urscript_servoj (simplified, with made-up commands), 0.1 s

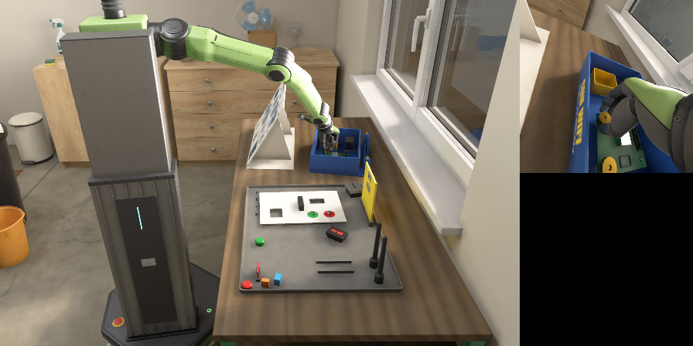R joints -55 72 57 7 111, 172 -721 46, 0 3 -100, 69 -72 -2, 21, tips 10 28 124, 25 63 125, 5 66 125, -11 43 56. Torso joints 777. Base. Camera -1334 -242 825, 86 -12 -49, -15 -99 -2
servoj([-0.9527, 1.2618, 1.0017, 0.1258, 1.9434])
rq_move(199)
set_thumb([0.010, 0.028, 0.124])
set_index([0.025, 0.063, 0.125])
set_middle([0.005, 0.066, 0.125])
set_ring([-0.011, 0.043, 0.056])
set_torso([0.777])
set_base([0.000, 0.000, 0.0000])

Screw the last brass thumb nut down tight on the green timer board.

servoj([-0.9200, 1.2443, 0.9242, 0.2710, 1.8227])
rq_move(174)
set_thumb([0.012, 0.022, 0.124])
set_index([0.024, 0.070, 0.125])
set_middle([0.005, 0.071, 0.125])
set_ring([-0.010, 0.041, 0.060])
set_torso([0.775])
set_base([0.000, 0.000, -0.0002])
